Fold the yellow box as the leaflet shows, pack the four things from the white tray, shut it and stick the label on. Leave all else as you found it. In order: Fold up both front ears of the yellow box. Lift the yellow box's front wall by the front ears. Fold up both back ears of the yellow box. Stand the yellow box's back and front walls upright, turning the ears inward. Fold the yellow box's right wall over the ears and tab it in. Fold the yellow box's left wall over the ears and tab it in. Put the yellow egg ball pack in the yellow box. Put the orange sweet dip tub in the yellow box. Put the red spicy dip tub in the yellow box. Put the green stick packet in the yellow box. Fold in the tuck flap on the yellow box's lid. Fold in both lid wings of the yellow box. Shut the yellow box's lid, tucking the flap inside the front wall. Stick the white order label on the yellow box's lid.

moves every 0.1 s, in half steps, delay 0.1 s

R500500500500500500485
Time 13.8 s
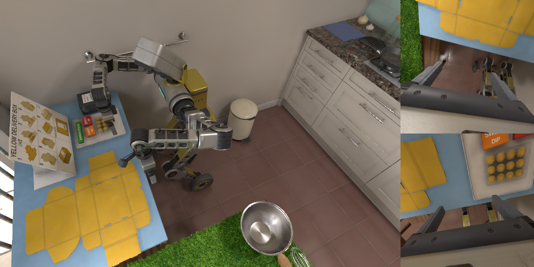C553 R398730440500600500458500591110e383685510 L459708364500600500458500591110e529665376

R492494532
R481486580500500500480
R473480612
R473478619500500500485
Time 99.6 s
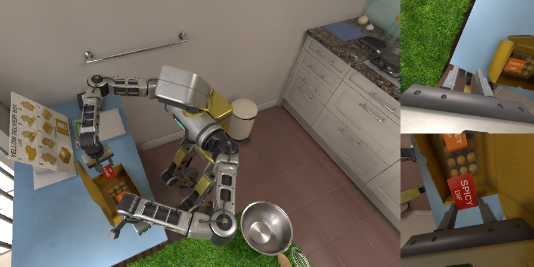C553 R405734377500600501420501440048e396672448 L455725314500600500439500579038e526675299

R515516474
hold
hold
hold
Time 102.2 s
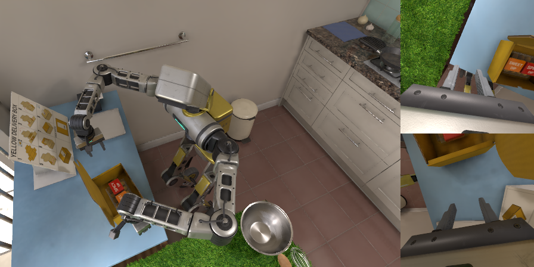C553 R386733403501600499418500442053e396674475 L455725314500600500439500579038e526675299

R419514584500510500495e513516555
R420514583500510500500e514512546
R420514583501510502495e515508539
R420514583501510502500 Le498500501
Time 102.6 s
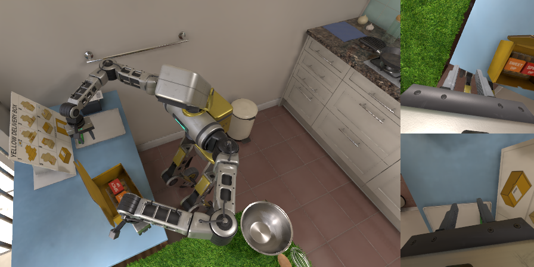C553 R370735420501600499415500448044e399677487 L455725314500600500439500579038e526675299

R420516583502508499500
R421528580502508499500
R428542575501508502500
R446544556
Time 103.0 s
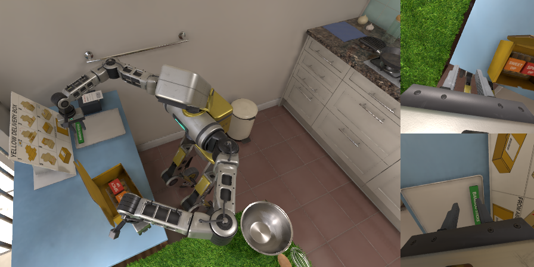C553 R351740440501600500411501454039e400679492 L455725314500600500439500579038e526675299

R464536538501500502497
R481520517
hold
hold
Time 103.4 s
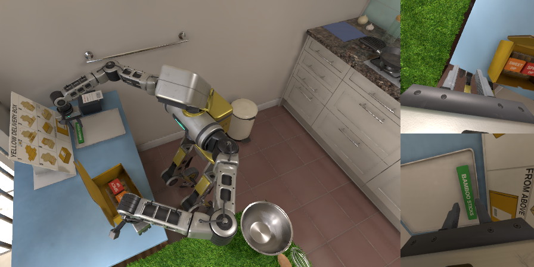C553 R342748450500600500410500456036e400682491 L455725314500600500439500579038e526675299

hold
hold
hold
R498530501500504500500
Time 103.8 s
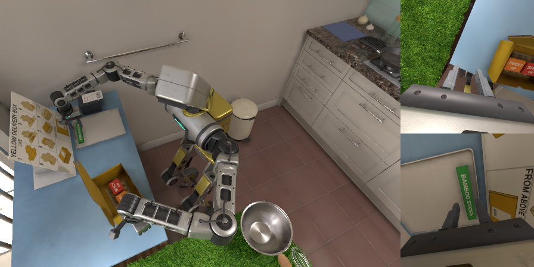C553 R342748450500600500410500455036e400682491 L455725314500600500439500579038e526675299

R497556499500508500500
R498548501
R500526500
R500514500
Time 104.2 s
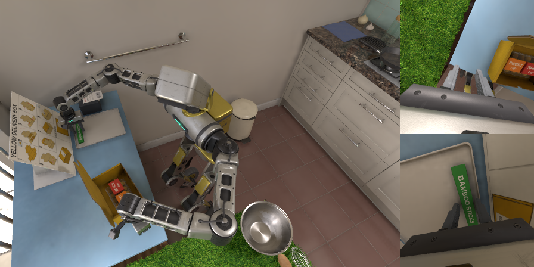C553 R342757450500600500409500459036e399685490 L455725314500600500439500579038e526675299

R499508498500500500497
R499504498500500500497
R497502499500500500497
hold
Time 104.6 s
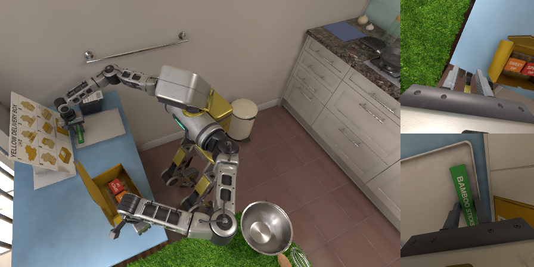C553 R341758450500600500409500459030e399686489 L455725314500600500439500579038e526675299

R500500500500500500497
hold
R500498500500500500497
hold
R500492500500500500497
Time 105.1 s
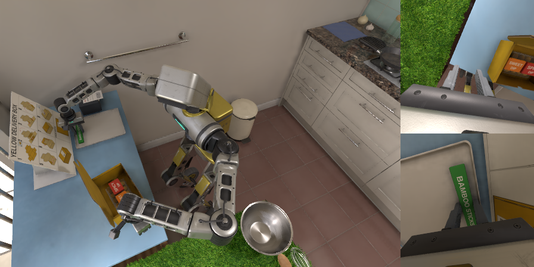C553 R341758450500600500409500459027e399686489 L455725314500600500439500579038e526675299

R500448500500500500497
R505404498500500500497e506464513
R522396480500498500497
R543416459500496500497
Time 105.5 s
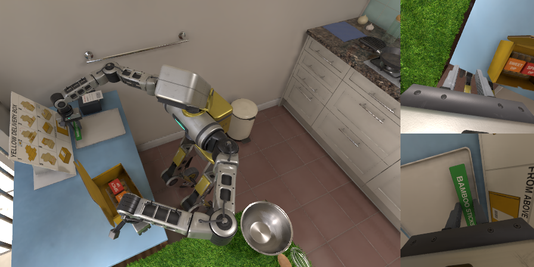C553 R342747449500600500409500459027e400682491 L455725314500600500439500579038e526675299

R562450438500492500497
R579478420499490498497
R584492413499490498497e492490482
R586494412500490500497e491484475
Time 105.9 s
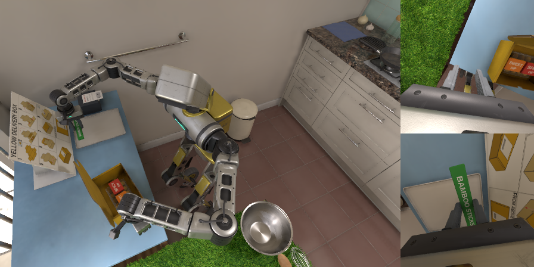C553 R355735436500600500411500454027e401678492 L455725314500600500439500579038e526675299

R586494412500490500497
R584492413499490498497
R584492413499490498497
R584494413499490498497
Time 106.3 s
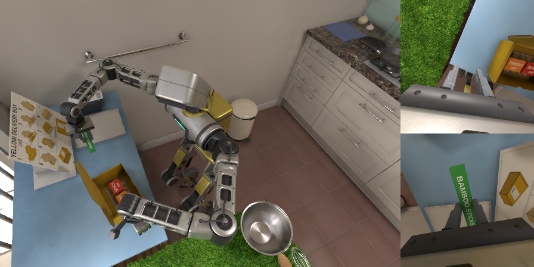C553 R373733417499600500415500447027e398675485 L455725314500600500439500579038e526675299

R581496410499490498497e487482425
R577496407500492500497
R574498404500494500497
R571502403499494498497
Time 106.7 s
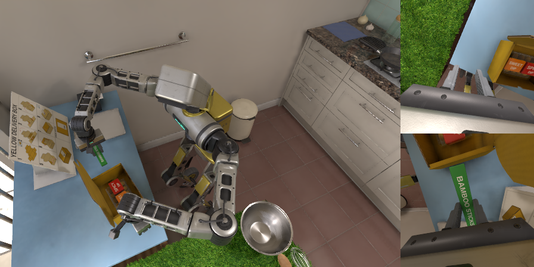C553 R391732397499600500419500441027e395672468 L455725314500600500439500579038e526675299

R571502402499498498497e508494398
R571502402500500500497e517490399
R569506402498500501497e524500396
R566512406498500501497e530504404
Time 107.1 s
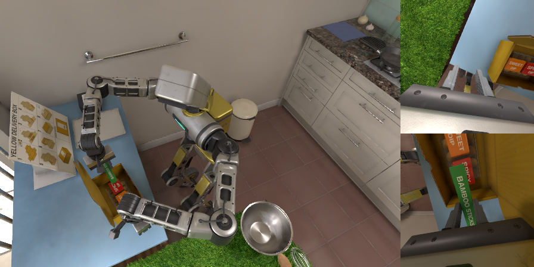C553 R407732375500600501420500440027e397671445 L455725314500600500439500579038e526675299

R550520426
R532526449
R513518475
R503506492
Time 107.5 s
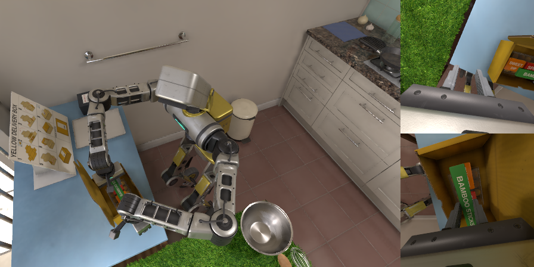C553 R418736358500600500420500440027e403673428 L455725314500600500439500579038e526675299

hold
hold
R499530503
R497556503
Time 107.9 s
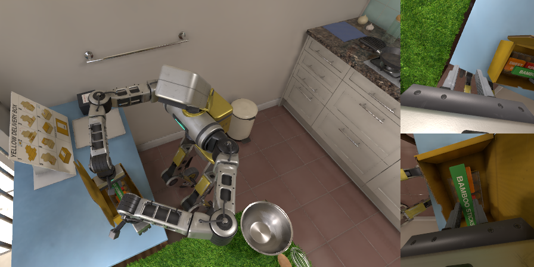C553 R419738357500600500420499440027e403674427 L455725314500600500439500579038e526675299

R497552503
R498532501500500500510
R500516500500500500508
hold
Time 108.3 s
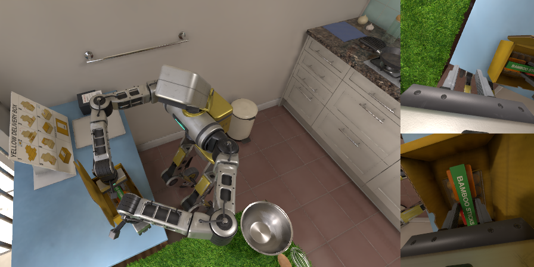C553 R418748358500600500420500440037e402679427 L455725314500600500439500579038e526675299

hold
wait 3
R497446503497500497500e496468515 L483448512
R490394513495500493500e489448535 L468396523
R473390542493500494500e480452563 L464376529
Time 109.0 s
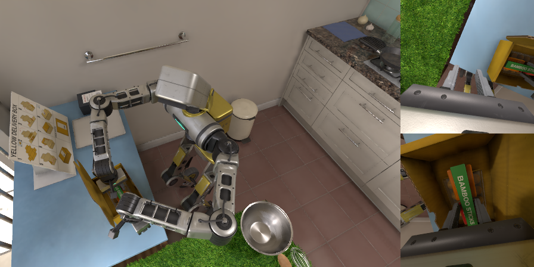C553 R418744358501600499420500440035e402677428 L454721315500600501439500579038e524673299

R453414568493500494497e473466588 L461382526
R441430585494500492500e473476603 L450388531e441428541
R435438592494500492500e481486606 L437398536e434418555
R431440587495500493500e489492599 L418424542e417438565
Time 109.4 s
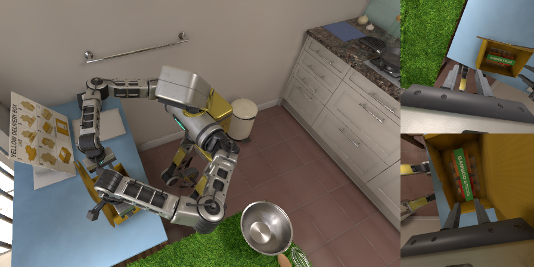C553 R411724368505600494420500440032e397668446 L446697320500600501439500579038e512659306

R425442572495500493500e497492578 L398452547e399464574
R410446533495500493500 L387480547498502501500
R402454495495500493497 L389498546
R413480470496500495500 L405512537
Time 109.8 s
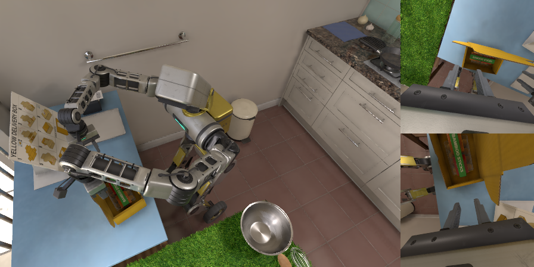C553 R392710386511599489420502440032e396667462 L424682331500600500439500579038e491650323

R432508464497500497500 L422522527
R463516475 L456532515
R488508488 L486536504
L508522503
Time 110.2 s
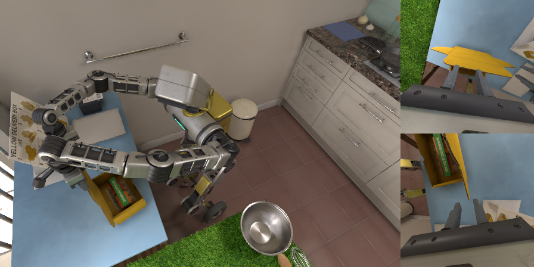C553 R377708380514598486420503440029e396668454 L407686338501600500440501580038e476654339

L518512512
L522516515e521496469
L524520516e524496470
L525526517
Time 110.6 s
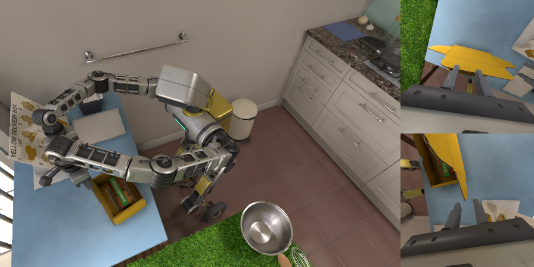C553 R377708380513598486420502440029e396668453 L411687341499600499439500580038e480653333

L525532517
L525544517
L525556517
L522564515
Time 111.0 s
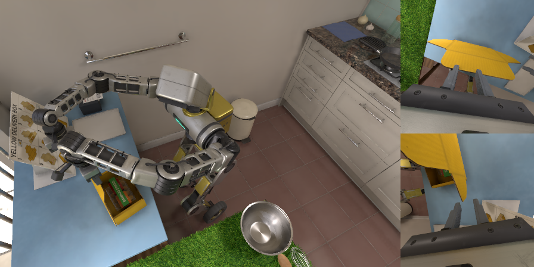C553 R377708380513598486420502440029e396668453 L417689346499600499439500580038e485652328

L521556513
L515550509
L508548503e505514487
L501546497
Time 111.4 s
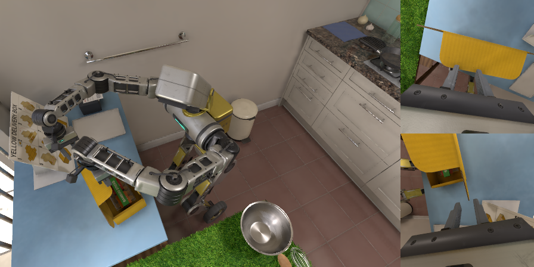C553 R377708380513598486420502440029e396668453 L421701349500600500439500580038e487657322

L498544495
L492542492
L493538488
L522514495
